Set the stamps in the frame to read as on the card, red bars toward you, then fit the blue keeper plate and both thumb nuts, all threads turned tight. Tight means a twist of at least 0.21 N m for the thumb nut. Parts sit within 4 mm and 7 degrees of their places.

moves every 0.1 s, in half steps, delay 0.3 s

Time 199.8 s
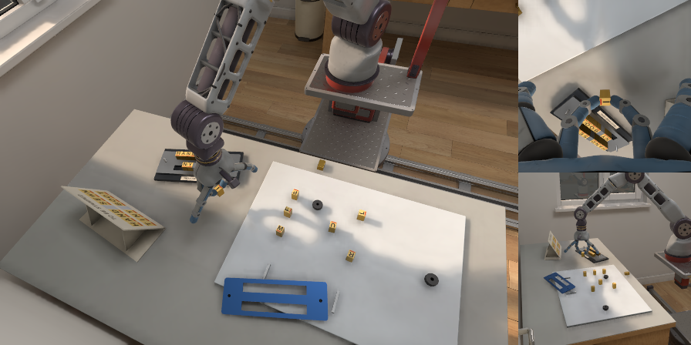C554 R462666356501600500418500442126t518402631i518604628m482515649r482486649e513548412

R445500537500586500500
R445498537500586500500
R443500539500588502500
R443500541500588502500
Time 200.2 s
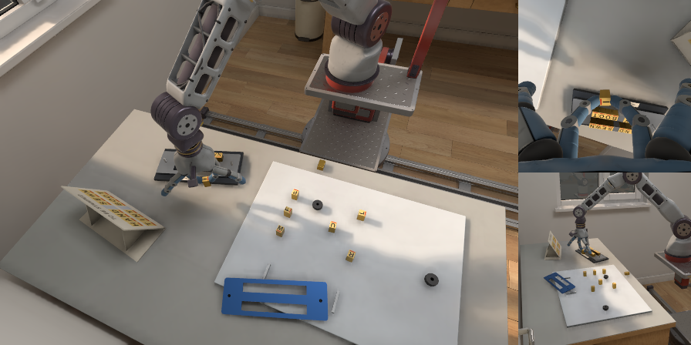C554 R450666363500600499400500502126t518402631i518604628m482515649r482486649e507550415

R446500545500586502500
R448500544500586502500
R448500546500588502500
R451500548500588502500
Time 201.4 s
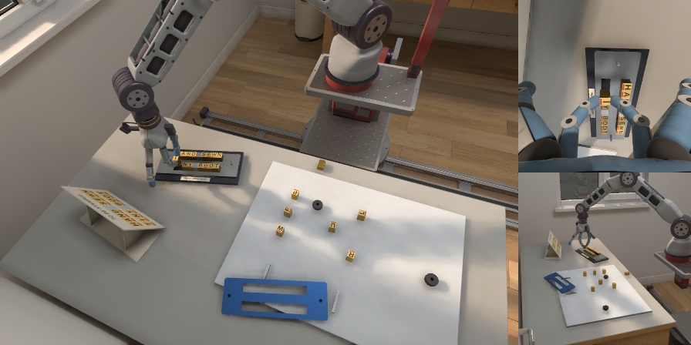C554 R422670388499600500510500600126t518402631i518604628m482515649r482486649e492556427

R500500500
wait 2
R502502500
R504506499
R504508499
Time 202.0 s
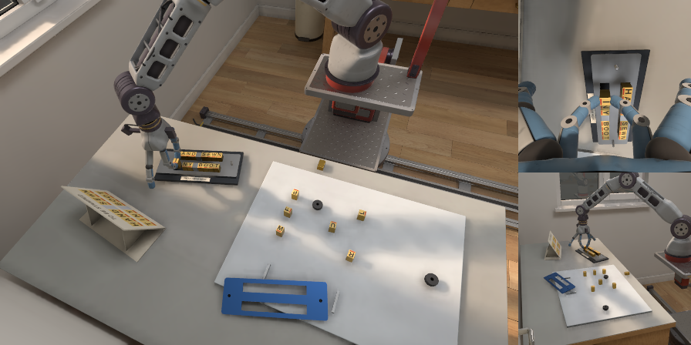C554 R421672388499600500512500599126t518402631i518604628m482515649r482486649e491558426

R504508499
R502508500
R500508500
R500510500
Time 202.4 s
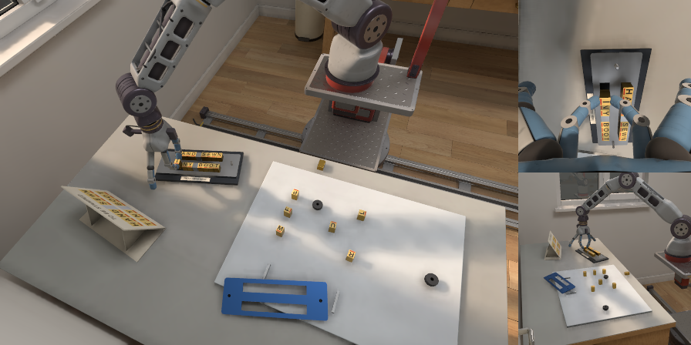C554 R422674388499600500511500599126t518402631i518604628m482515649r482486649e491558426

R502510500
R506508499
R506504499
R504500499
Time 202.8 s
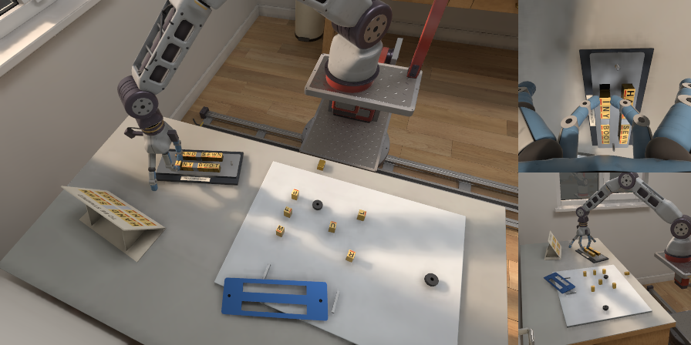C554 R422676388499600500511500599126t518402631i518604628m482515649r482486649e490559426

R502500500
hold
hold
hold
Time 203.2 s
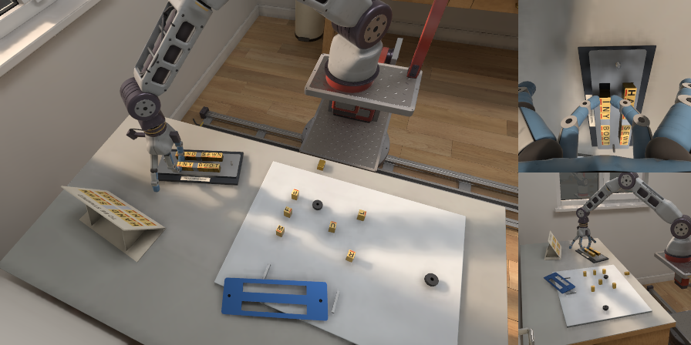C554 R423676388499600500511500599126t518402631i518604628m482515649r482486649e490559426

Rm500503500r500494500
Rm500505500r500491500
Rm500506500r500491500
Rm500504500r500495500
Rm500501499r500501499
Rm500499498r500503498
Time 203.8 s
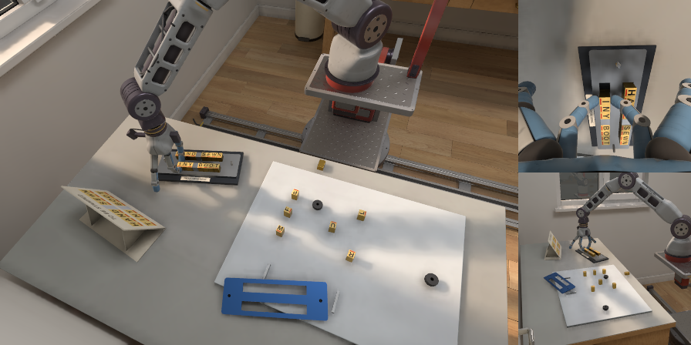C554 R423676388499600500511500599126t518402631i518604628m482517649r482482649e490559426

Rr500504499
Rr500502499
Rr500501499
Rm500501499
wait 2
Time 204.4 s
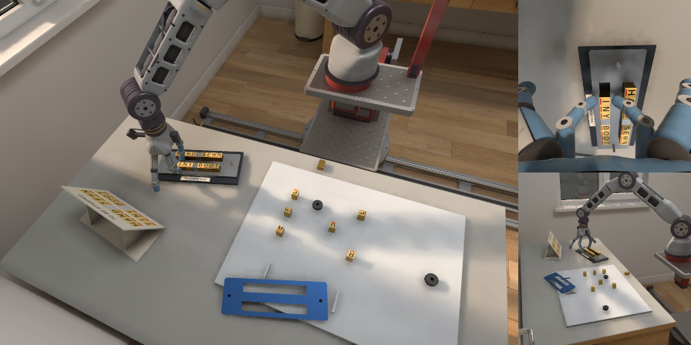C554 R423676388499600500511500599126t518402631i518604628m482519647r482481647e490559426

R500486500
R504470499500496500500
R517456495500480500500
R535452493500458500500
R555466490500436500500
R569486488500420498500
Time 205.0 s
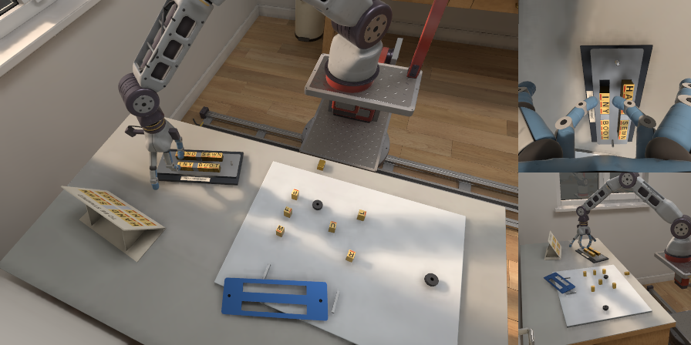C554 R424672388499600500509500600126t518402631i518604628m482519646r482481647e491557426

R579500486500412498500
R581498488500412498500
R583500489500412498500
R584500491500412498500
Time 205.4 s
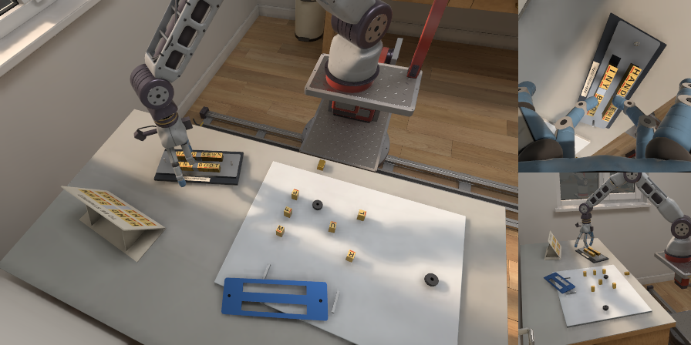C554 R436667385499600499461500592126t518402631i518604628m482519646r482481647e499549427

R586500493500412500500
R586498495500412500500
R587498497500412498500
R587500499500412498500
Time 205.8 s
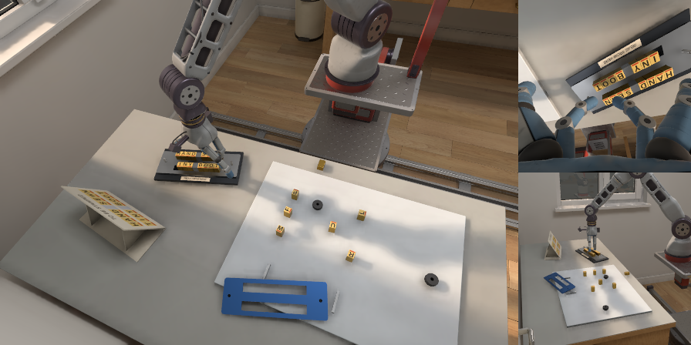C554 R456667383499600499410500543126t518402631i518604628m482519646r482481647e511540426

R587500501500412498500
R587500503502412498500
R588500505502412498500
R586500505500412498500
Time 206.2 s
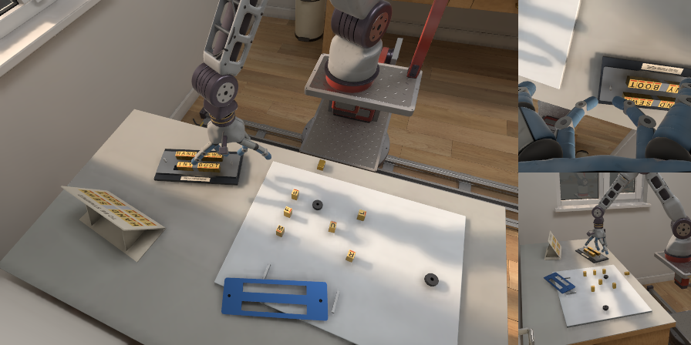C554 R472667383499600499401499488126t518402631i518604628m482519646r482481647e518536426

R584498508500412498500
R582500510500412498500
R581500512500412498500
R579500512500412498500
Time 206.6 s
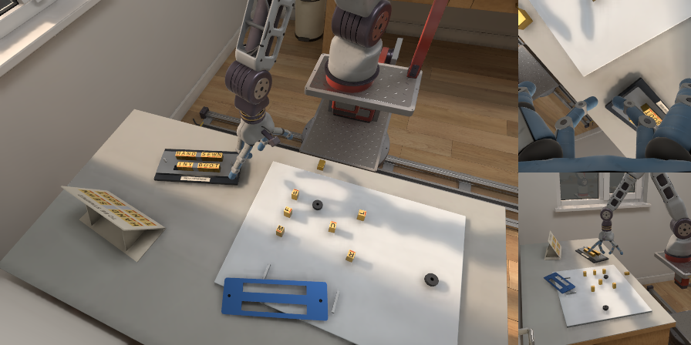C554 R492667385500600500433500426126t518402631i518604628m482519646r482481647e530530428

R577500513500412500500
R575500513500412500500
R573498513500412498500
R571498514502412498500
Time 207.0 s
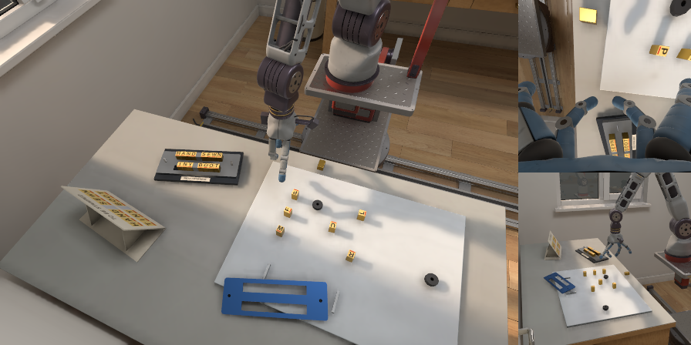C554 R507667387500600500483500401126t518402631i518604628m482519646r482481647e537527430

R569500512500412498500
R566502510500412498500
R562504511500414500500
R558512507500420500500
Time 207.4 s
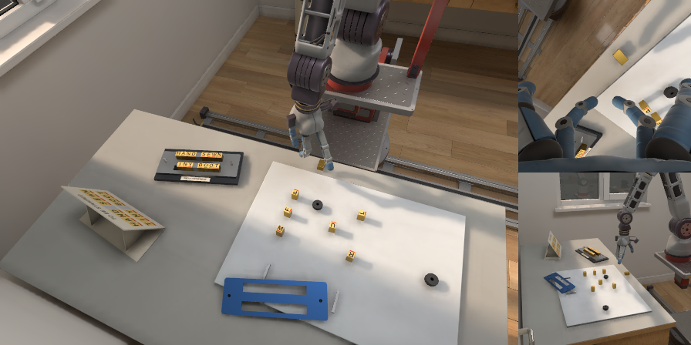C554 R524667390500600500553500415126t518402631i518604628m482520646r482481647e547523433

R541530506500442498500
R523546503500468498500
R510544502500486498500
R504530499
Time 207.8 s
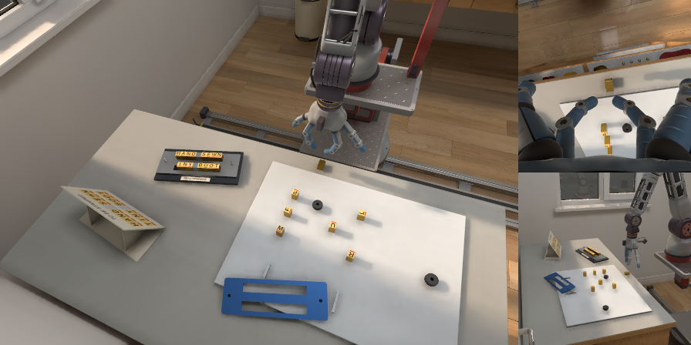C554 R535669392499600500588501452126t518402631i518604628m482520646r482481647e551522433

R500516500500500500500
hold
hold
hold
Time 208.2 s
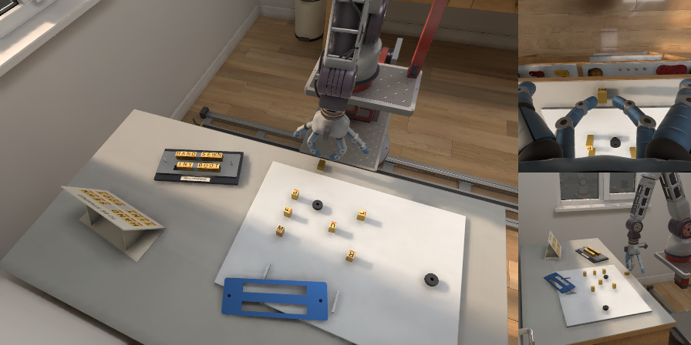C554 R537677392500600500592500461126t518402631i518604628m482520646r482481647e549526425

hold
R496506501t500502502
R494516501
R494524501t500503502
R496526501t500503502
R498524500t500503502
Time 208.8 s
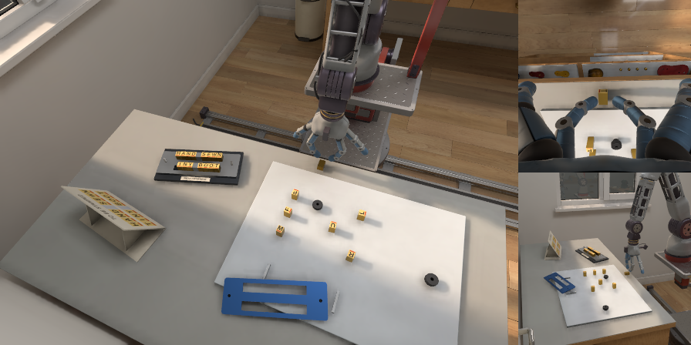C554 R536679392500600500592500461126t518403632i518604628m482520646r482481647e548527422

R500518500t500503502
R500510500t500503502
Rt500502502
Rt500502502
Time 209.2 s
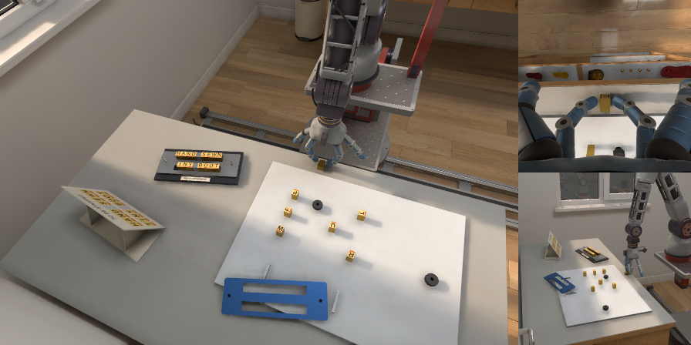C554 R536683392500600500592500461126t518407634i518604628m482520646r482481647e545530417

Rt500501501
Rt500499500m500497501r500504501
hold
Rm500497501
Rt500497498m500496500r500506499
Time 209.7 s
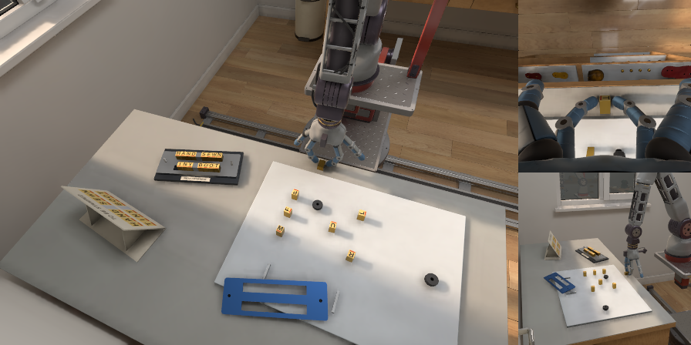C554 R536684392500600500592500461126t518409637i518604628m482519646r482481647e545531417

Rm500495500r500506499
Rr500507498
Rt500498499m500495499r500508497
Rm500494499
Rr500508497
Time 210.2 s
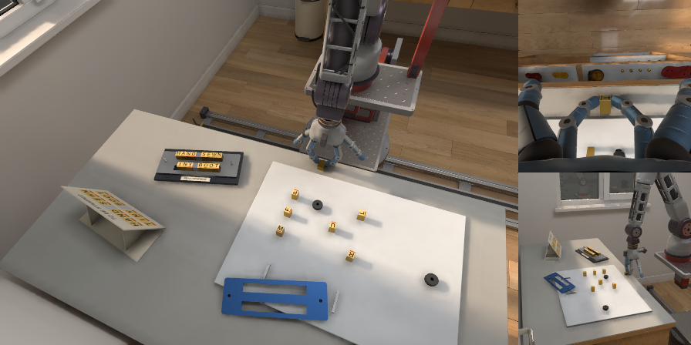C554 R536684392500600500592500461126t518406635i518604628m482516648r482485648e545531417

Rt500498499
Rt500498498
hold
hold
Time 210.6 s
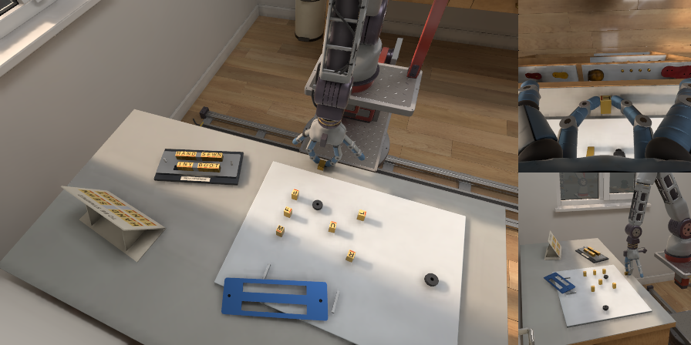C554 R536684392500600500592500461126t518404634i518604628m482516649r482486648e545531417

R500494500
R499484496
R497472492
R494464487
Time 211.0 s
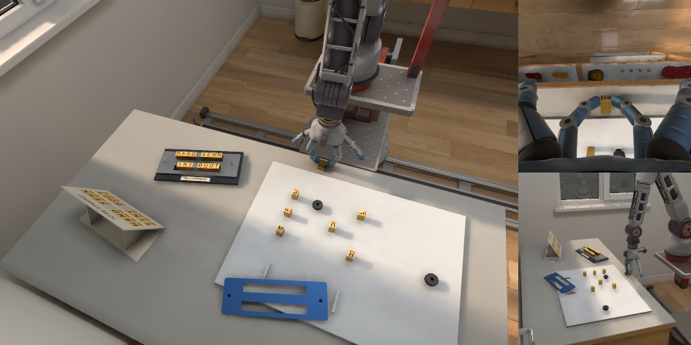C554 R536684392500600500592500461126t518402632i518604628m482516649r482486648e545531417

R487464480
R480474473
R475488465
R472498462
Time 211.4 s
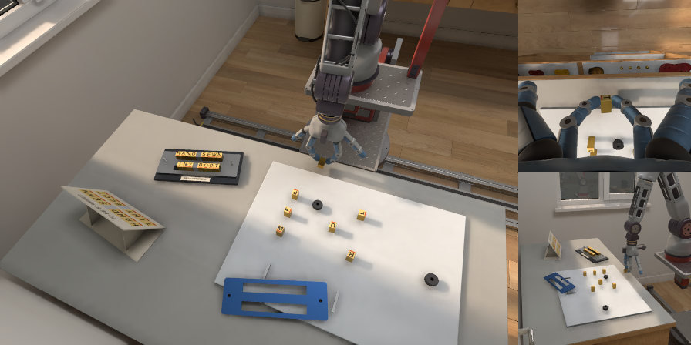C554 R535678390500600500592500461126t518402632i518604628m482517649r482487647e547528422

R470502460
R470502460
R475502465
R477502471
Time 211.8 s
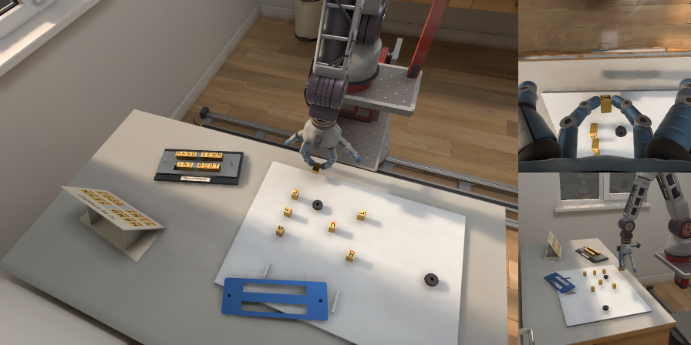C554 R530675383500600500592500461126t518402632i518604628m482517649r482487647e546528422

R483500480
R490502487
hold
R500500498
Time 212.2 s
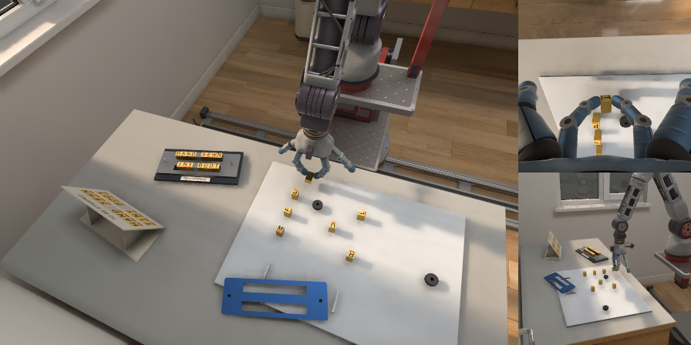C554 R524676376500600500592500461126t518402632i518604628m482517649r482487647e543530418

R500498500
hold
hold
Rt500503502m500495498r500503499
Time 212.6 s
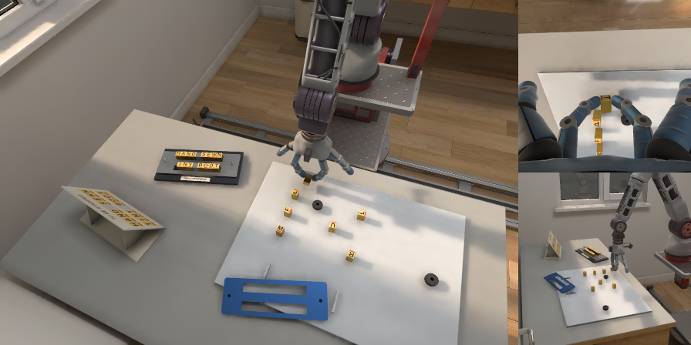C554 R524676375500600500592500461126t518402632i518604628m482517649r482487647e542531417

hold
Rt500503502
Rt500502502m500496499
Rt500502502
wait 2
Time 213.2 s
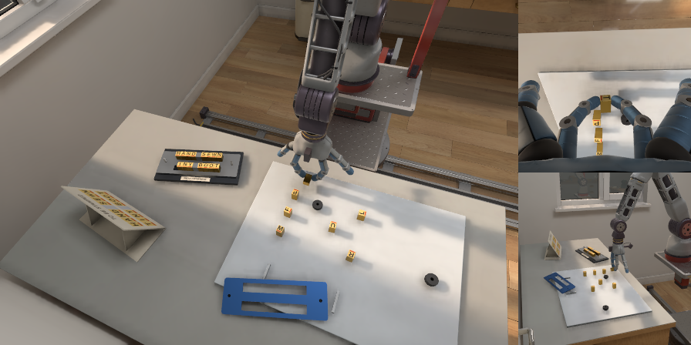C554 R524676375500600500592500461126t518405634i518604628m482516649r482486648e542531417

hold
hold
Rt500498499
hold
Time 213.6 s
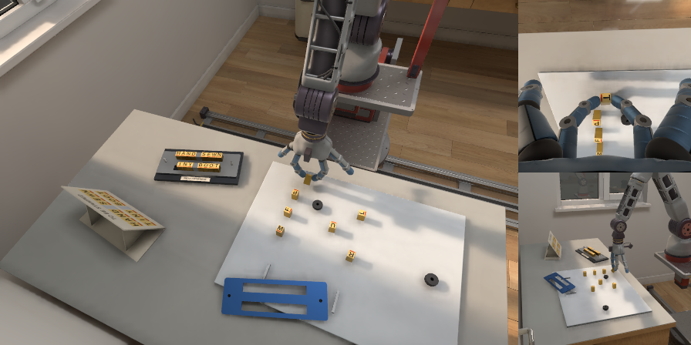C554 R524676375500600500592500461126t518407636i518604628m482517649r482486648e542531417

Rr500503499
Rt500498498
Rt500497498
Rt500498498
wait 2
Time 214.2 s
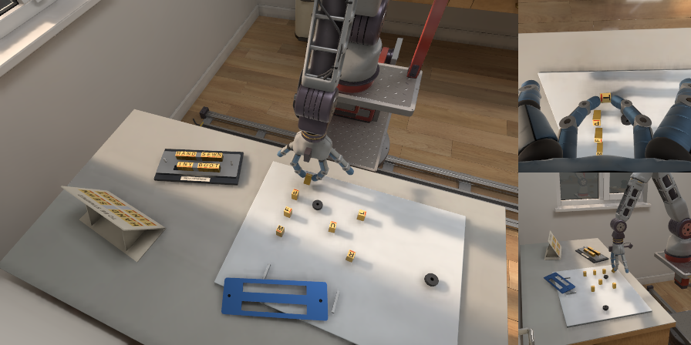C554 R524676375500600500592500461126t518404634i518604628m482517649r482486648e542531417

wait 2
R498500498511500494500
R497498496523500490500
R497500492528500488500
R497498494530500487500
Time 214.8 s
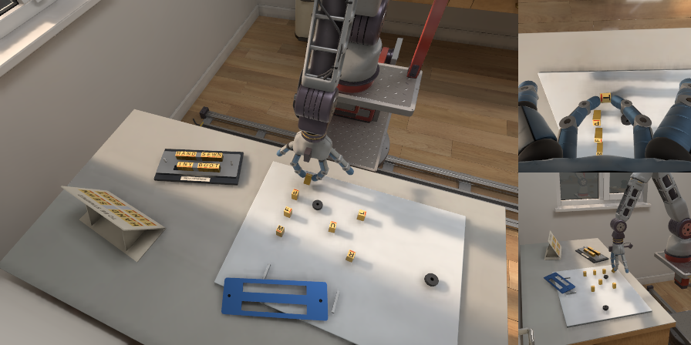C554 R524676375500600501592500461126t518402632i518604628m482517649r482486648e542531417

R497500494530500487500
R497498494528500488500
R497498494528500488500
R497498494530500487500
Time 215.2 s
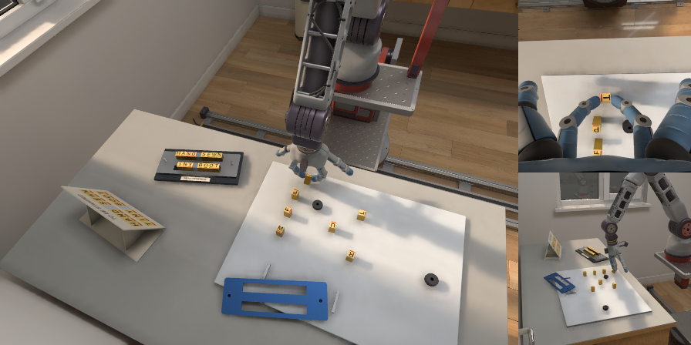C554 R523675375509597521592500461126t518402632i518604628m482517649r482486648e539536411

R497498492530500487500
R497500494526502488500
R497500496517500493500
R500500498508500497500
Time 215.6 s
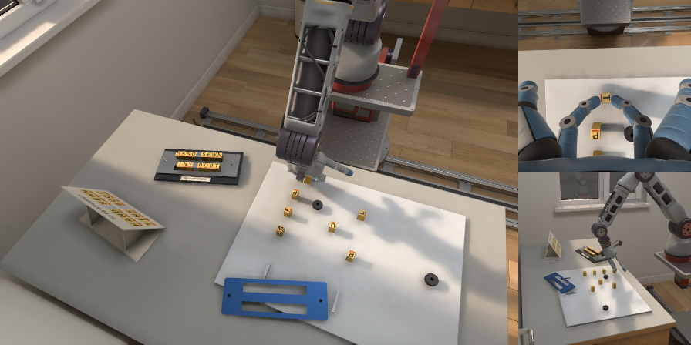C554 R523675374517589541592500461126t518402632i518604628m482517649r482486648e536543402

hold
hold
hold
R500502500
